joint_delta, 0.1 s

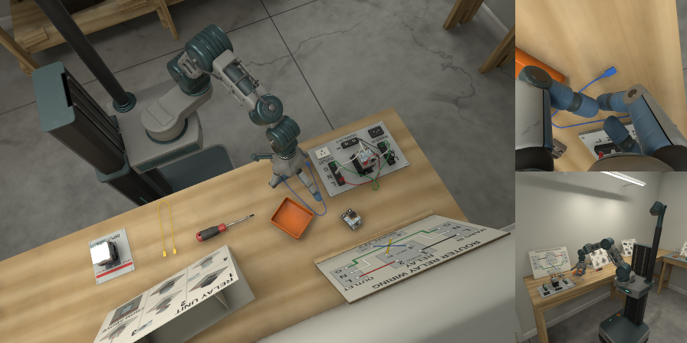R joints -22 89 30 92 0 52 -89, 387 -359 918, 4 -11 -99, 93 36 0, 15, tips 0 -17 128, 4 0 152, 0 17 128, -126 0 136. Torso joints 576. Base. Camera 201 -740 1996, 8 38 -92, 92 -38 -7

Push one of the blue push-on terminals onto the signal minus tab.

R497502509507504481501500t500500499i487500491m500500500r500500499
